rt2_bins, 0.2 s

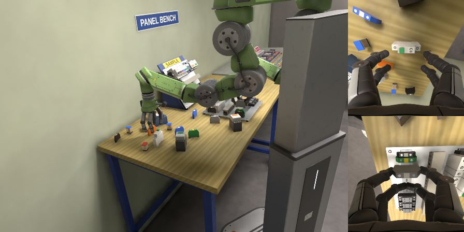R 362 -106 94, 0 0 -100, 87 50 0, 48, tips 18 -31 146, 18 34 146, -18 5 139, -18 -5 139. L 398 435 100, 0 0 -100, -65 76 0, 73, tips 18 45 146, 18 -44 147, -18 -44 146, -18 44 147. Base. Camera -576 737 614, 83 -36 -42, -44 -89 -10

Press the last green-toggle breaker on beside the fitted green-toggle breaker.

0 128 128 112 128 128 128 187 128 128 129 127 128 128 128 128 128 128 129 127 128 128 128 128 128 128 106 128 128 128 128 128 128 128 128 128 128 128 128 128 128 128
